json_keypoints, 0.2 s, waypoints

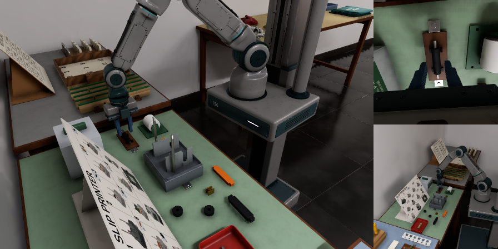R 540 -179 51, 0 0 -100, -99 11 0, 34. Base. Camera 853 615 610, -51 -66 -55, -78 62 -2
{"arm": {"points": [539.3, -179.0, 171.0, 566.5, -181.9, 51.1, 513.3, -176.2, 50.8]}, "base": [0.0, 0.0, 0.000]}

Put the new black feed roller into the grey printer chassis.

{"arm": {"points": [538.8, -177.5, 163.4, 566.0, -180.5, 43.5, 512.8, -174.8, 43.3]}}
